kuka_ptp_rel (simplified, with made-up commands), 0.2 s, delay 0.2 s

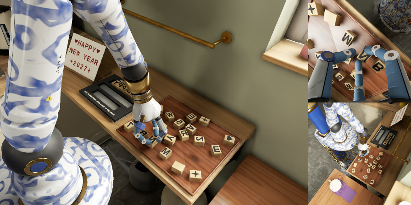R joints 16 14 23 138 -43 37 -54, 373 -53 53, 5 -33 -94, -12 94 -33, 25, tips 0 -17 145, 20 9 146, -21 9 146. Torso joints 583. Base. Camera 20 -359 605, 57 51 -65, 69 -72 4

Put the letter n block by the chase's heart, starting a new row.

PTP_REL {A1 0.27, A2 -0.64, A3 0.19, A4 -0.34, A5 1.00, A6 0.60, A7 -1.18}
GRIP(10.6)
